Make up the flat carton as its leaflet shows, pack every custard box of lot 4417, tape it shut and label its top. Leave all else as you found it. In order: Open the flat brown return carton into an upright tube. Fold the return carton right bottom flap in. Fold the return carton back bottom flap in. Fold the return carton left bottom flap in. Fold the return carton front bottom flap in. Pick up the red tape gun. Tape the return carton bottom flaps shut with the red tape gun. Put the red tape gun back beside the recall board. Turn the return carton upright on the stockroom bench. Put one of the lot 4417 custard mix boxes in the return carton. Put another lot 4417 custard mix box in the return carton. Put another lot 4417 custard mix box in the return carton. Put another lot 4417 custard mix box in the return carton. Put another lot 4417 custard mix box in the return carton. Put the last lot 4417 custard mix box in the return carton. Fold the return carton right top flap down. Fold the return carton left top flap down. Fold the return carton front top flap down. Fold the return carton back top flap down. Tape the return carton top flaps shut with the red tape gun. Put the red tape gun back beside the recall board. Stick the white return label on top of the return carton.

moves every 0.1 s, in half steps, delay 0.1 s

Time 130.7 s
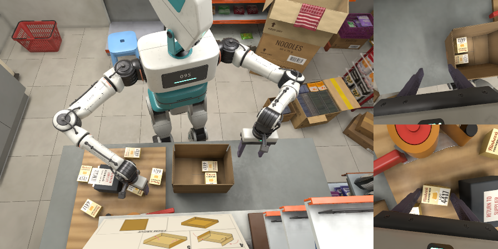C563 R440777305497600493407500537094e383691352 L569727331500599486400500500080e611684398

R500500500500500500497
hold
R500500500501500498497
hold
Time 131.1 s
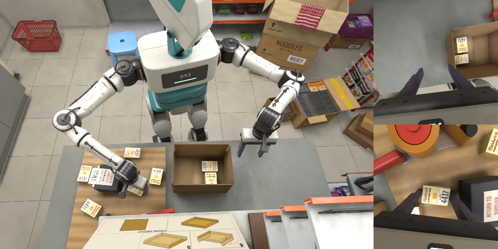C563 R440777305498600494407500537088e382691352 L569727331500599486400500500080e611684398

R500500500500500500497
hold
R500500500500500500497
hold
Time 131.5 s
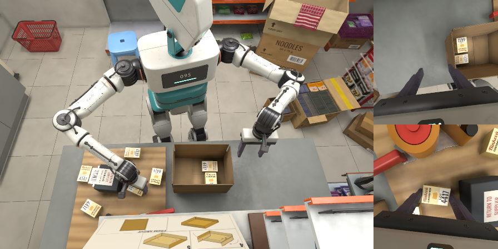C563 R440777305498600494407500537082e382691352 L569727331500599486400500500080e611684398

R500500500500500500497
hold
R500500500500500500497
hold
R500492500
R501454498500496500500
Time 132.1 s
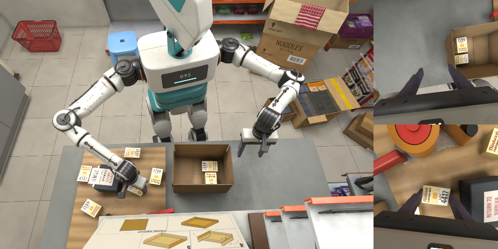C563 R440777305498600494407500537079e382691352 L569727331500599486400500500080e611684398

R502412496500494500500e491468505
R506394496500488500500e496462500
R514394493500482500500e506464496
R528400495500478500500
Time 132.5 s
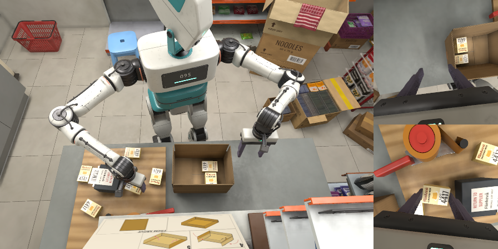C563 R441758304498600493405501531079e382684352 L569727331500599486400500500080e611684398

R545406498502478501500
R562416503501480503500
R577428509500482500500
R588442514500484500500
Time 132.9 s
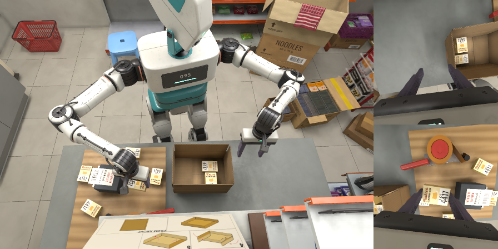C563 R454736304499600493401500513079e390677346 L569727331500599486400500500080e611684398

R593456516500486500500e570468465
R599472517500490500500
R602482520500492500500
R604492521500492500500
